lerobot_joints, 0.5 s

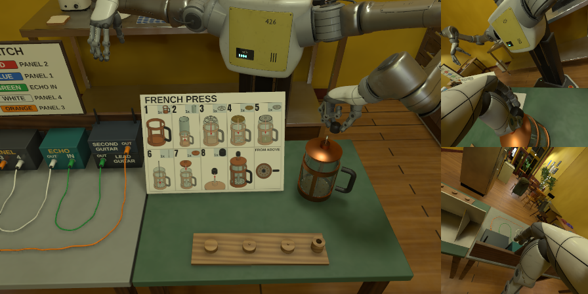R joints -9 89 50 123 -87 94 -150, 383 -412 325, 0 0 -100, 100 0 0, 104, tips 9 -10 133, 25 112 135, 7 113 135, -11 113 131. L joints 103 88 -110 104 -34 76 79, 458 296 229, 0 0 -100, 49 87 0, 19, tips 16 -34 133, 25 -68 135, 6 -70 135, -11 -47 60. Torso joints 668. Base. Camera 1242 217 803, -71 -23 -67, -30 95 -2
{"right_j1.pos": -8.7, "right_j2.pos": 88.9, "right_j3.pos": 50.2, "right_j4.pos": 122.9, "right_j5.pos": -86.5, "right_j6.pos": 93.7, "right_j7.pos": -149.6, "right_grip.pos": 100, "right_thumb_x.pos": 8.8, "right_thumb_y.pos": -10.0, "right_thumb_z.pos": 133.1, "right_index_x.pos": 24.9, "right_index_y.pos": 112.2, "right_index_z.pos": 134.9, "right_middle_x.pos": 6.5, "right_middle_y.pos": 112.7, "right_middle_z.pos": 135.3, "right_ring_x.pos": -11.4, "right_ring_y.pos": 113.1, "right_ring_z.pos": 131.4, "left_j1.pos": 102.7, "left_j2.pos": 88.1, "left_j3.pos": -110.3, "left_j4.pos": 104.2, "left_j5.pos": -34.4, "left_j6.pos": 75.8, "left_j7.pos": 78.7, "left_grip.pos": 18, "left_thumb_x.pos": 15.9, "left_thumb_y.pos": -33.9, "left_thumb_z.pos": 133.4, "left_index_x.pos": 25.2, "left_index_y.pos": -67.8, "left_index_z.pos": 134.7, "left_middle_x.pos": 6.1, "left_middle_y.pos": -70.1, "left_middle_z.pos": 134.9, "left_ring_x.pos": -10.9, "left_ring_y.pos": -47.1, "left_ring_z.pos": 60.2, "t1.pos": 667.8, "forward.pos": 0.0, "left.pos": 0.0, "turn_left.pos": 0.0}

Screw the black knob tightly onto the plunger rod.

{"right_j1.pos": -8.6, "right_j2.pos": 88.9, "right_j3.pos": 50.4, "right_j4.pos": 122.9, "right_j5.pos": -86.3, "right_j6.pos": 93.9, "right_j7.pos": -149.6, "right_grip.pos": 100, "right_thumb_x.pos": 8.8, "right_thumb_y.pos": -9.9, "right_thumb_z.pos": 133.1, "right_index_x.pos": 24.9, "right_index_y.pos": 112.2, "right_index_z.pos": 134.9, "right_middle_x.pos": 6.5, "right_middle_y.pos": 112.7, "right_middle_z.pos": 135.4, "right_ring_x.pos": -11.4, "right_ring_y.pos": 113.0, "right_ring_z.pos": 131.4, "left_j1.pos": 105.4, "left_j2.pos": 82.1, "left_j3.pos": -111.0, "left_j4.pos": 97.8, "left_j5.pos": -31.2, "left_j6.pos": 77.3, "left_j7.pos": 78.9, "left_grip.pos": 4, "left_thumb_x.pos": 14.9, "left_thumb_y.pos": -54.0, "left_thumb_z.pos": 126.5, "left_index_x.pos": 24.5, "left_index_y.pos": -58.7, "left_index_z.pos": 131.7, "left_middle_x.pos": 6.1, "left_middle_y.pos": -58.1, "left_middle_z.pos": 129.9, "left_ring_x.pos": -10.9, "left_ring_y.pos": -47.2, "left_ring_z.pos": 60.2, "t1.pos": 666.8, "forward.pos": 0.0, "left.pos": 0.0, "turn_left.pos": 0.0}
